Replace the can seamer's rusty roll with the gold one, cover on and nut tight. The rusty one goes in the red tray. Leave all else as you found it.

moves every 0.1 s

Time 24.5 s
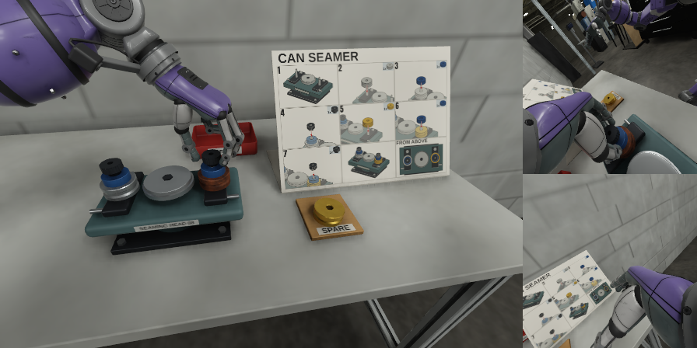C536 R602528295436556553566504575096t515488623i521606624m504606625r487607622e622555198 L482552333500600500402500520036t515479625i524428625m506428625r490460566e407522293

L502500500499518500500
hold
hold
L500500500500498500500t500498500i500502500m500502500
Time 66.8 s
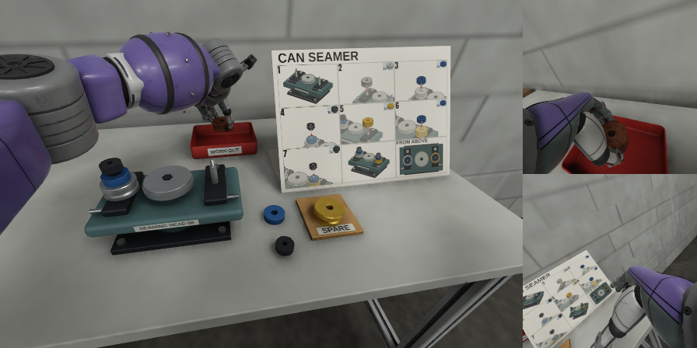C536 R602528295436556553566504575096t515488623i521606624m504606625r487607622e622555198 L475567403519594529576505435048t516486624i524423625m506423625r490457556e443523309

L499522499
L500522500
L500519499
L500513499t501478496m500510498
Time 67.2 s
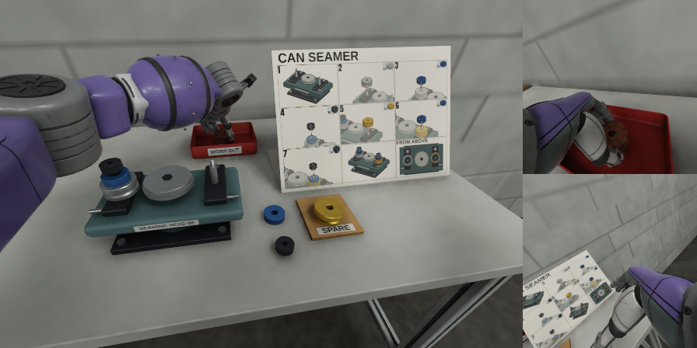C536 R602528295436556553566504575096t515488623i521606624m504606625r487607622e622555198 L475577403519594529576505435048t516486624i524423625m506423625r490457556e443528309

L500507499
L500504500
hold
hold
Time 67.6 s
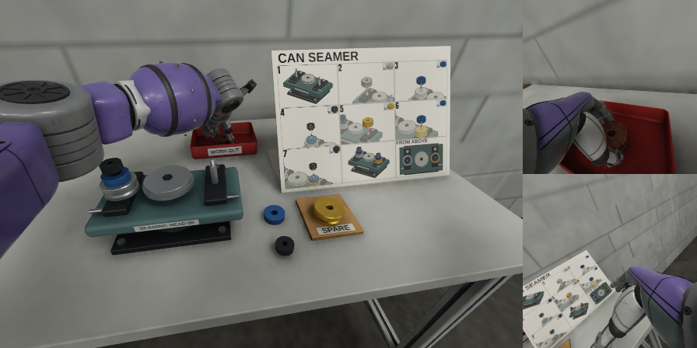C536 R602528295436556553566504575096t515488623i521606624m504606625r487607622e622555198 L475579403519594529576505435048t515486624i524423625m506423625r490457556e443529309

hold
L500500500t501489499i499506499m500505499
Lt499500500i500500501m500501500
L500499500t500501500i500499500m500499500
L500498500t500501500i500498500m500498500
L500494500t500501500i500498500m500498500
L500489500t500502500i500497500m500497500
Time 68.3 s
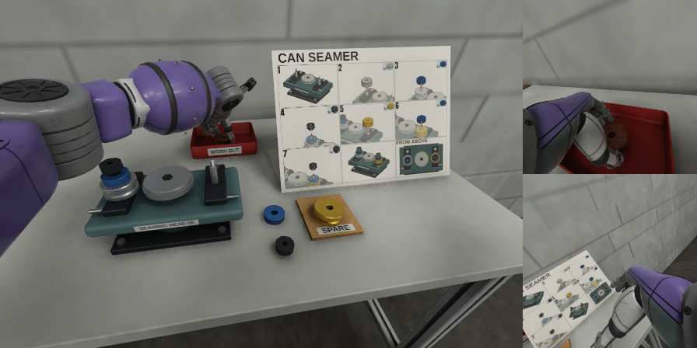C536 R602528295436556553566504575096t515488623i521606624m504606625r487607622e622555198 L475578403519594529576505435054t515489624i524420626m506421626r490457556e443529309

L500483500t500508500i500492500m500491500r500502504e500490499
L500478500t500512500i500487500m500486500r500501505e501485499
L500472500t500513500i500486500m500485500r500501505e500486498
L501469498r500501506e500485498
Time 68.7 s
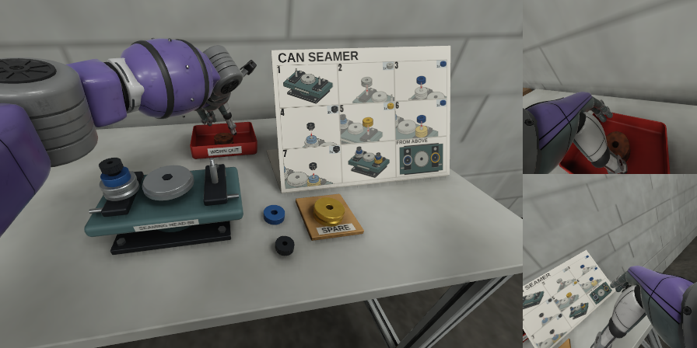C536 R602528295436556553566504575096t515488623i521606624m504606625r487607622e622555198 L475569403519594529576505435077t515500625i524408626m507408626r490458560e443524309

L504468489500501500500t500504500
L508469479500502500500r500501504
L513472466500503500500
L517476458500503500500
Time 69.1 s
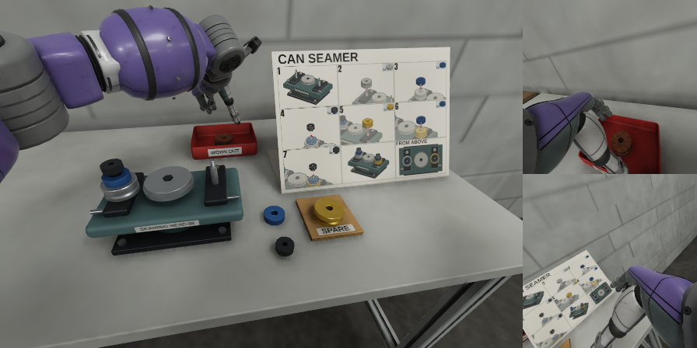C536 R602529295436555553566504575096t515488623i521606624m504606625r487607622e622556198 L479556393520594529574505433085t515504625i524404626m506403626r490460566e438517307

L520481453499503500500
L521484452499504500500e486485492
L522488452499504500500
L523489451499504500500
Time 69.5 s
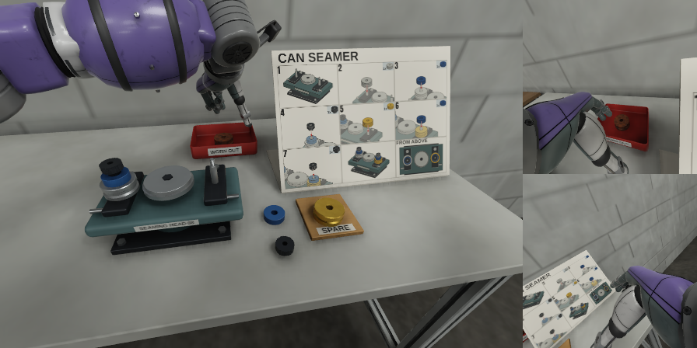C536 R602528295436555553566504575096t515488623i521606624m504606625r487607622e622555198 L488549373521593529571506429085t515504625i524404626m506403626r490460566e431511303

L524491452498504500500
L525493453498504501500
L527494452499504501500e509488499
L529494452499503500500e512486499
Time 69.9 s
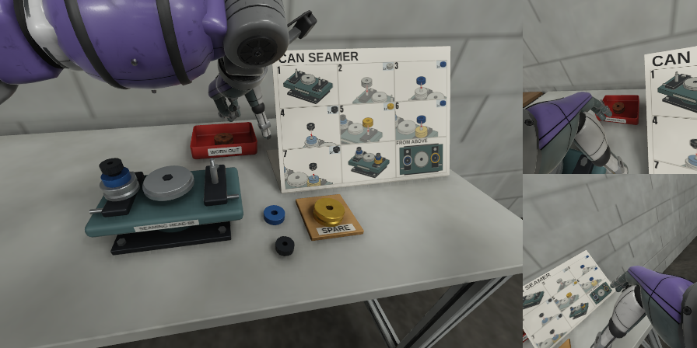C536 R602529295436556553566504575096t515488623i521606624m504606625r487607622e622555198 L498546353522594527567506426085t515504625i524404626m506403626r490460566e431508303

L529495453499503500500
L531498454499504500500
L534500455499504500500
L536502459499504500500e534492503
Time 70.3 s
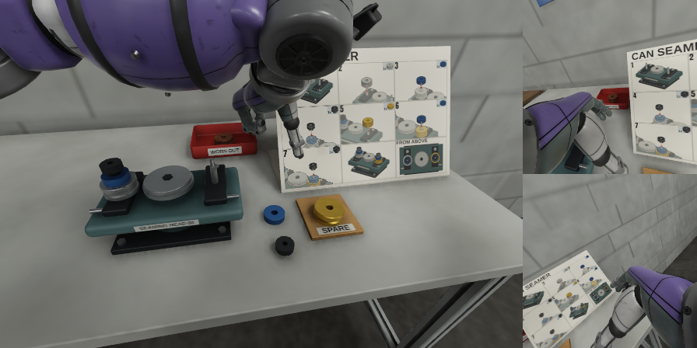C536 R602528295436556553566504575096t515488623i521606624m504606625r487607622e622555198 L511545334523594525563505422085t515504625i524404626m506403626r490460566e440504303

L540507462498504501500e539493503
L542512469499504501500e544496502
L541521484499504500500
L538529497499504500500
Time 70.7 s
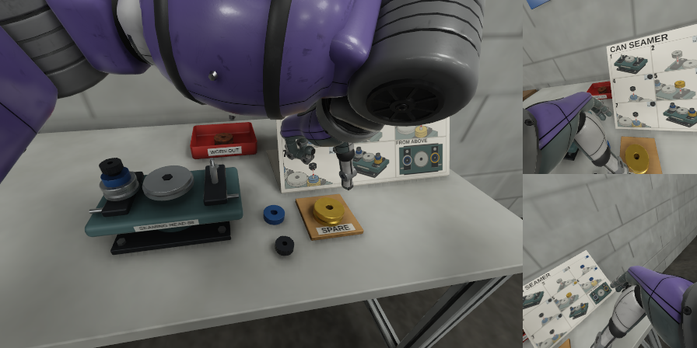C536 R602528295436556553566504575096t515488623i521606624m504606625r487607622e622555198 L528551324524594523558505419085t515504625i524404626m506403626r490460566e457503305

L528533507499504500500
L517534511500504500500
L507529509500503499500e504514504
L502523505500502499500
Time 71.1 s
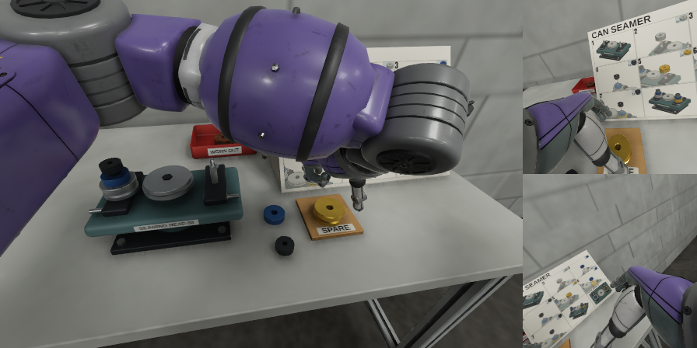C536 R602528295436556553566504575096t515488623i521606624m504606625r487607622e622555198 L535564327525595521555505416085t515504625i524404626m506403626r490460566e464510307

L501514502
L500509501
hold
hold
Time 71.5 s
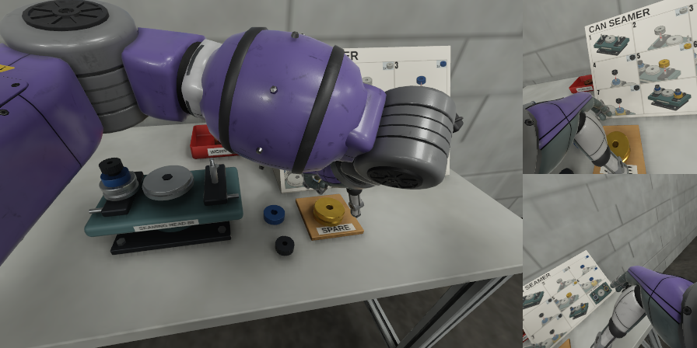C536 R602528295436556553566504575096t515488623i521606624m504606625r487607622e622555198 L535567328525594521554504416085t515504625i524404626m506403626r490460566e464512307

L500500500
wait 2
L500510500t500495500i499505500m500505500
L500519500t500489500i499510500m500511500
L500522500t500489500i500511500m500511500
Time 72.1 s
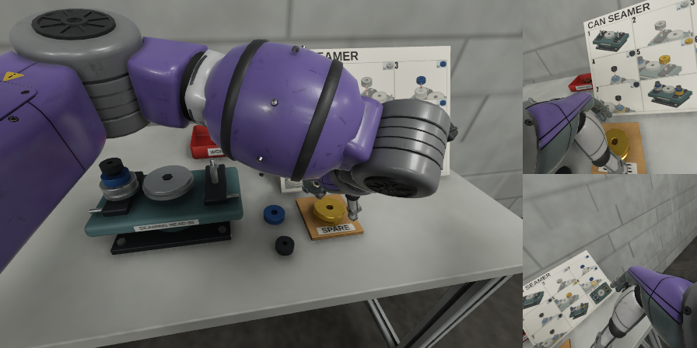C536 R602528295436556553566504575096t515488623i521606624m504606625r487607622e622555198 L535571328525594521554504416076t515499625i524409626m506408626r490460566e464514308

L500519500500501500500t500490500i500510500m500512500
L500514499t500490500i500511500m500512500
L500510499t500490500i500511500m500511500
L500505500t500491500i500505500m500506500
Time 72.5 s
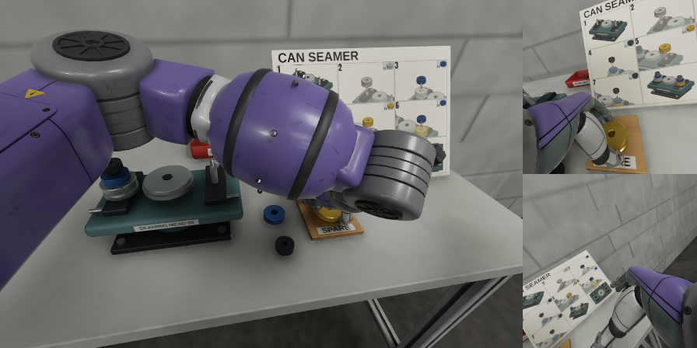C536 R602528295436556553566504575096t515488623i521606624m504606625r487607622e622555198 L535577328525594521554505416051t515487625i524421626m506421626r490460566e465518309

L500503500t500499499i500502499m500502499
Lt501490499i499505499m500505498r500500498
Lt501482497i499509498m500509497r500500497
Lt501480497i499510499m500510498
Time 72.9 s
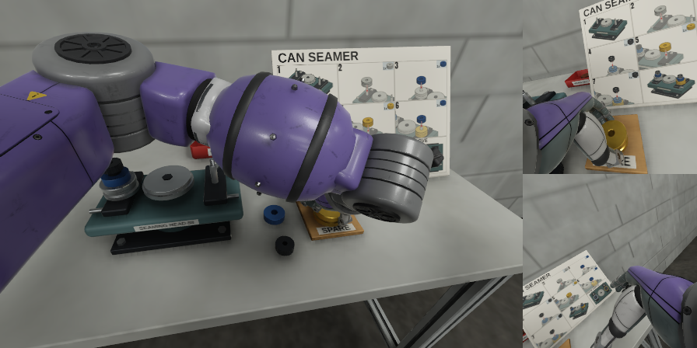C536 R602528295436556553566504575096t515488623i521606624m504606625r487607622e622555198 L535578328525594521554505416049t515486624i524422625m506422625r490460564e465518309

Lt501478496i499512498m500512497r500500497
Li499513498r500500497
hold
Lr500500497
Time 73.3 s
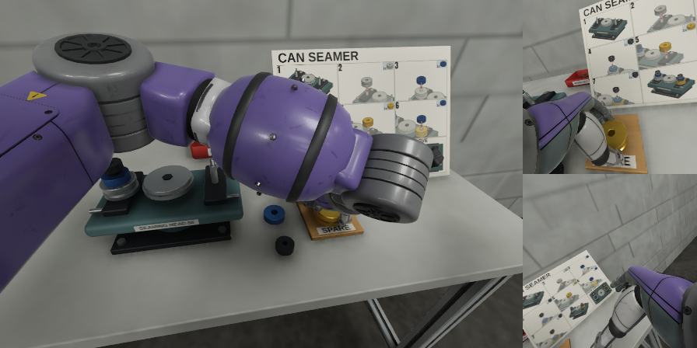C536 R602528295436556553566504575096t515488623i521606624m504606625r487607622e622555198 L535578328525594521554504416048t515486624i524422625m507422625r490460560e465518309

L501497500e501496499
L501492500e502492498
L500484500r500499498
L499476500
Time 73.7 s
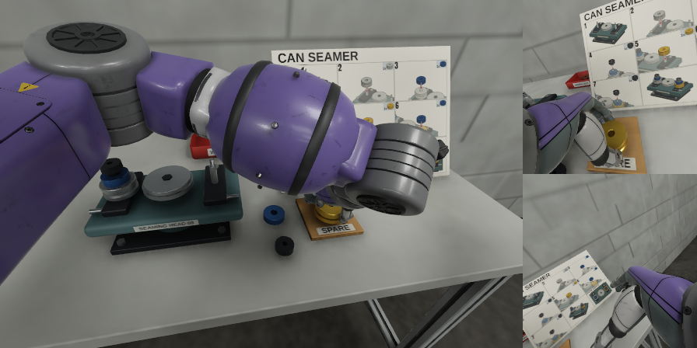C536 R602528295436556553566504575096t515488623i521606624m504606625r487607622e622555198 L535574328525595521553504416048t514486624i524423625m507423625r490459558e465516308

L497468500
L495463500t503478496i498511498r500499499
L487458501500499500500e486476494
L478454502e475474493
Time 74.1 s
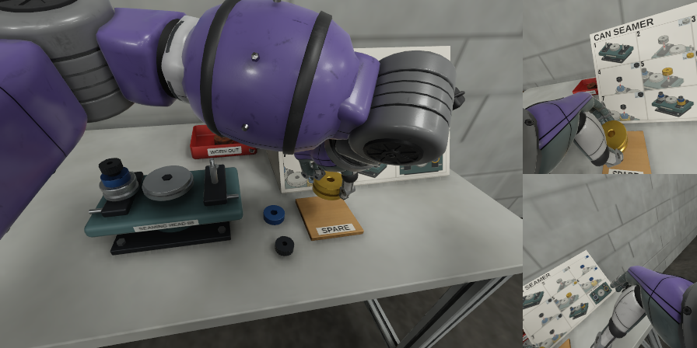C536 R602528295436555553566504575096t515488623i521606624m504606625r487607622e622555198 L531559328525594521554504416048t515486624i524423625m507423625r490458556e461509307

L467456503r499499499e464478493
L459463504e457486493
L452470505e452491491
L450478505e450496489
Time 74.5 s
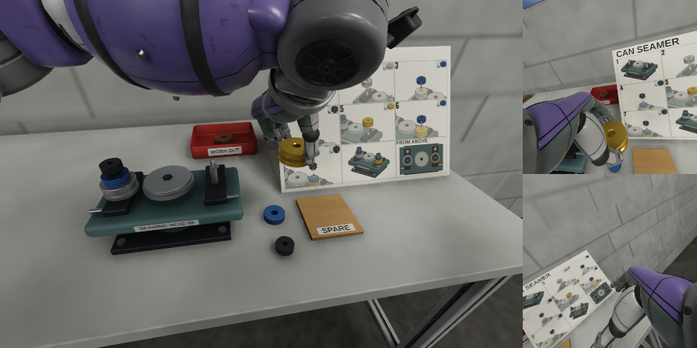C536 R602528295436555553566504575096t515488623i521606624m504606625r487607622e622555198 L514544330525594521554504416048t515486624i524423625m507423625r489457556e444502303

L446483505e448500486
L446488505500499500500e448505484
L447493505e450509482
L453498504e455511481
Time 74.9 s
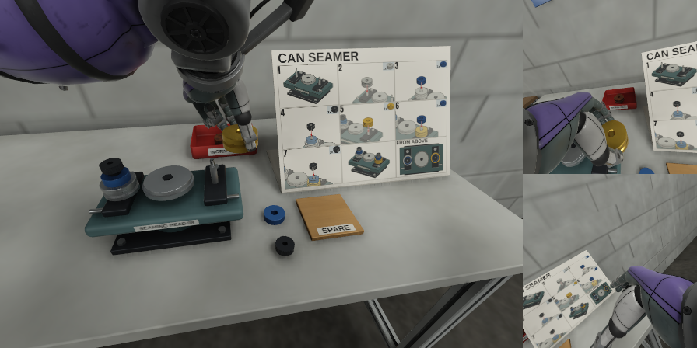C536 R602528295436555553566504575096t515488623i521606624m504606625r487607622e622555198 L492541332525594521555504416048t515486624i524423625m507423625r489457556e422504297

L461503503e464512483
L471507503e475511487
L484510502
L495512500
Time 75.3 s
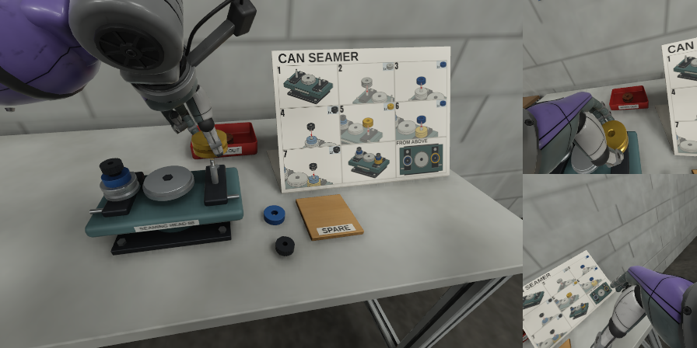C536 R602528295436555553566504575096t515488623i521606624m504606625r487607622e622555198 L482544333525594521555504417048t515486624i524423625m507423625r489457556e410509291

L500510500
L500505500500499501500
L500502500
hold
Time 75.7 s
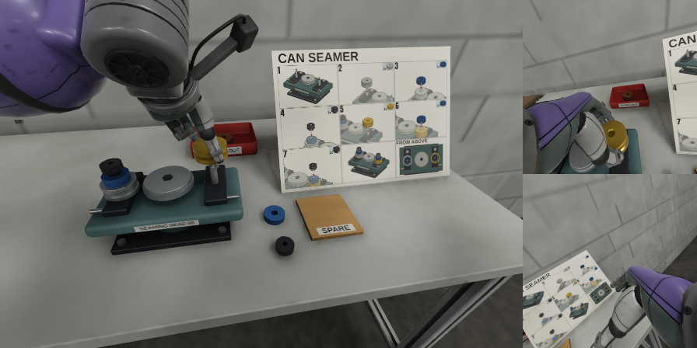C536 R602529295436556553566504575096t515488623i521606624m504606625r487607622e622555198 L482547333524595522555505417048t515486624i524423625m507423625r489457556e410510292

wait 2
L499500499
L499502499
L499505500
L500507500500501499500
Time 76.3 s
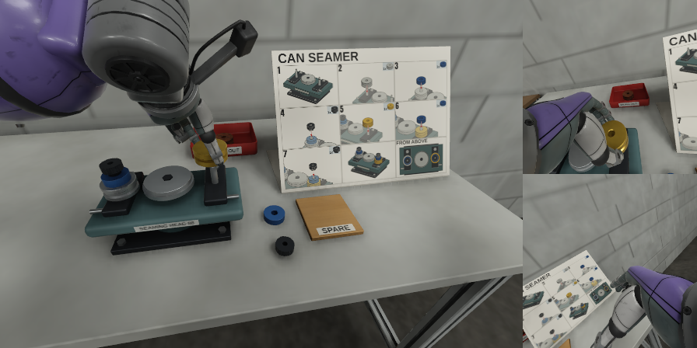C536 R602529295436556553566504575096t515488623i521606624m504606625r487607622e622555198 L482548333524595522555505417048t515486624i524423625m507423625r489457556e410511292

L500508500
L500507499
L500507500
L500508500
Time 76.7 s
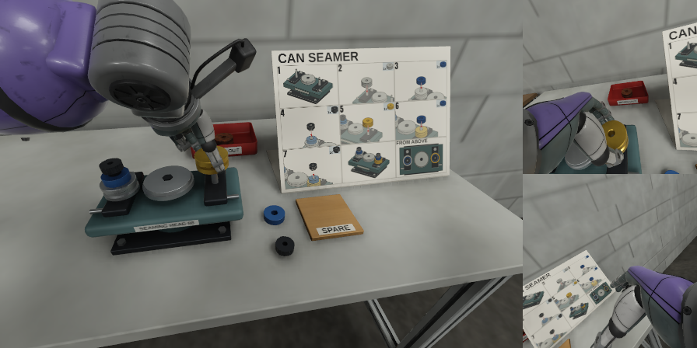C536 R602529295436556553566504575096t515488623i521606624m504606625r487607622e622555198 L482552333525594521555504416048t515486624i524423625m507423625r489457556e409513292

L499510500
L500512499
L500513499
L500513499
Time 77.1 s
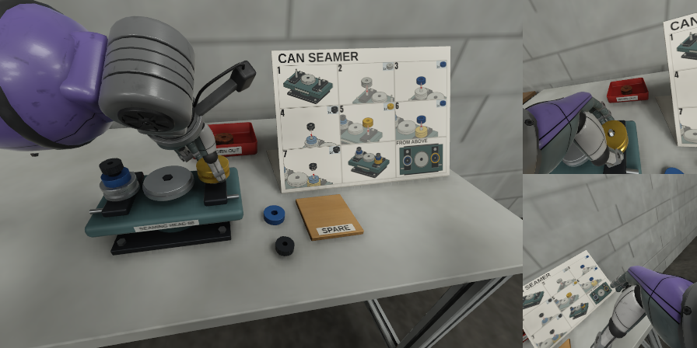C536 R602529295436556553566504575096t515488623i521606624m504606625r487607622e622555198 L482557333525594521555504416048t515486624i524423625m507423625r489457556e409516293

L500510499
L500507500e501500500
L500503500
L500501499
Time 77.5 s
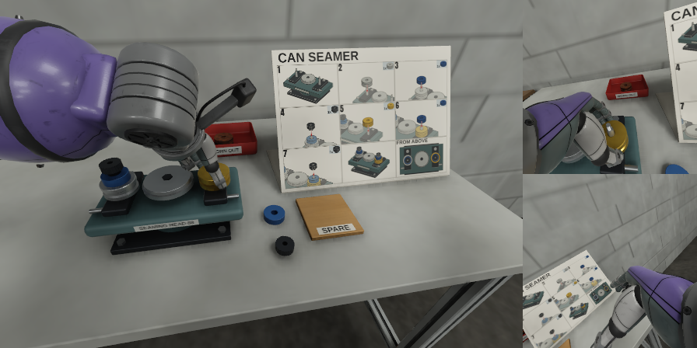C536 R602528295436556553566504575096t515488623i521606624m504606625r487607622e622555198 L482561333525594521555504416048t515486624i524423625m507423625r489457556e409516293

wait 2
L500500500t501483498i499509499m500508499
L500499500t500494500i500503500m500503500
Lt500501500i500499500m500499500
L500498500t500501500i500499500
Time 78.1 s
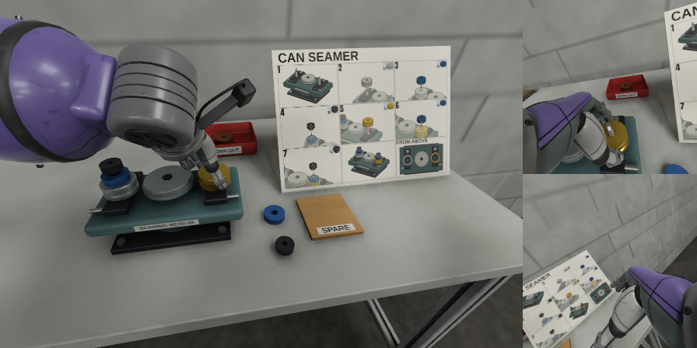C536 R602528295436556553566504575096t515488623i521606624m504606625r487607622e622555198 L482561333525594521555504416050t515487625i524422625m507422625r489457556e409516293

L500494500t500501500i500498500m500498500
L500489500t500502500i500498500m500498500
L500483500t500505500i500494500m500494500r500501502
L500478500t500509500i500490500m500490500r500501505
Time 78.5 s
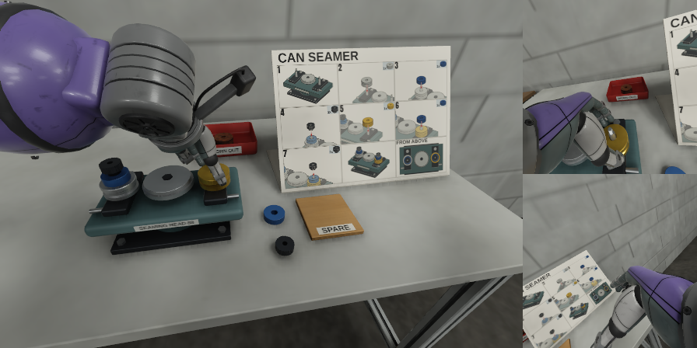C536 R602528295436556553566504575096t515488623i521606624m504606625r487607622e622555198 L482556333525594521555504416056t515490625i524419625m507419625r489457556e409515293

L500472500t500507500r501503507
L502469499500500501500t500504500r501502507e504484498
L512471499499502502500e513481503
L523477498498505504500r500500503e522480508
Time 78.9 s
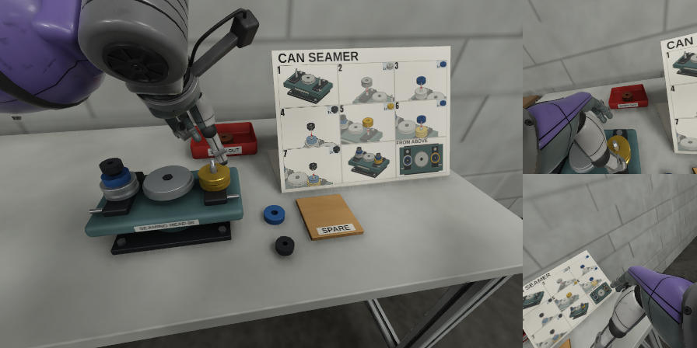C536 R602528295436556553566504575096t515488623i521606624m504606625r487607622e622555198 L482546333525595521555505416071t515497625i524410625m507411625r490460563e411509292

L536490497496508506500r500500502
L544504495496510508500
L544518495496510508500
L538528496496510508500
